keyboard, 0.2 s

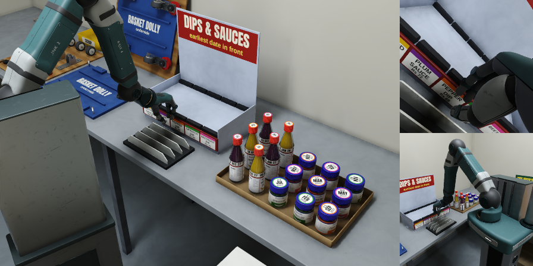R -141 862 1297, 16 98 9, 66 -17 73, 15, tips 15 31 125, 24 62 125, 6 62 126. Base. Camera 963, -2 58 81, 100 3 0

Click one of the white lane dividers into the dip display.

> f25
